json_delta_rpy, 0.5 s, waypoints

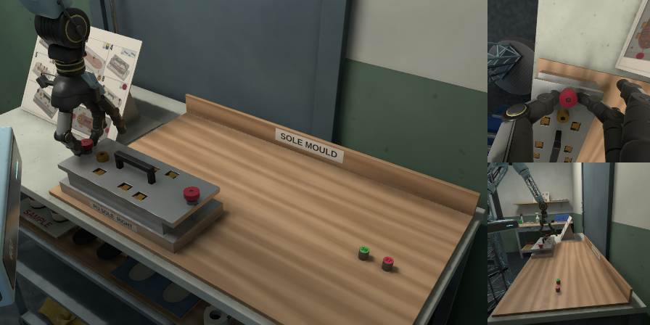R 284 448 115, 0 0 -100, 71 71 0, 26, tips 0 -27 175, 30 95 176, 0 23 177, -30 95 176. Base. Camera 314 -640 729, 26 79 -55, 95 -32 0

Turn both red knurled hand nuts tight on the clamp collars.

{"arm": {"position": {"x": 0.4, "y": 0.1, "z": 3.8}, "rotation": {"roll": 0.0, "pitch": -0.1, "yaw": -21.4}, "grip": 0.08, "thumb": {"thumb_x": 0.0, "thumb_y": 23.6, "thumb_z": -9.3}, "middle": {"middle_x": 0.0, "middle_y": -33.0, "middle_z": -15.5}, "ring": {"ring_x": 0.0, "ring_y": -0.4, "ring_z": 0.2}}, "base": {"forward": -0.1, "left": 0.1, "turn_left": 0.0}}
